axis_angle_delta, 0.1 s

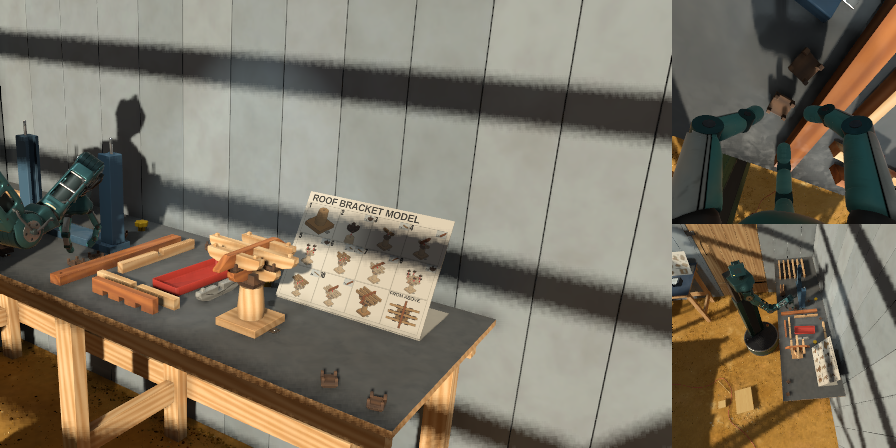R 212 419 71, 1 0 -100, 80 -60 1, 55, tips 0 -36 153, 31 18 153, -31 18 153. Base. Camera 761 -1360 696, 10 95 -29, 99 -8 7

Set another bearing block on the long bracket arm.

position: -0.3 0.1 -0.5; rotation: 0.54 0.54 0.65 0.5; gripper: 5.5; thumb: 0.0 0.0 0.0; index: 0.0 0.0 0.0; middle: 0.0 0.0 0.0
base: 0.0 0.0 0.0
